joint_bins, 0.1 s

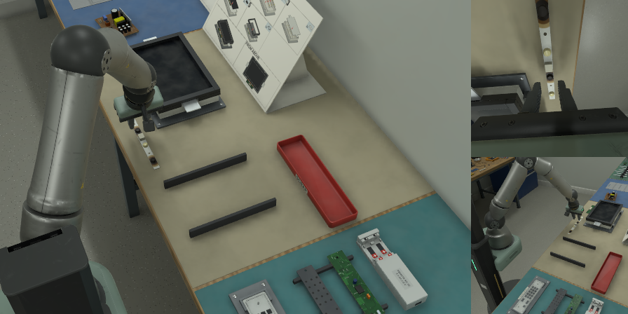R joints 48 31 9 112 22 23 -60, 476 -311 54, 35 -1 -94, 0 100 -1, 28. Torso joints 426. Base. Camera -701 -29 1220, 61 -29 -74, -43 -90 0

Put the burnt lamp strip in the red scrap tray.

130 127 129 130 129 128 126 65 128 128 128 128
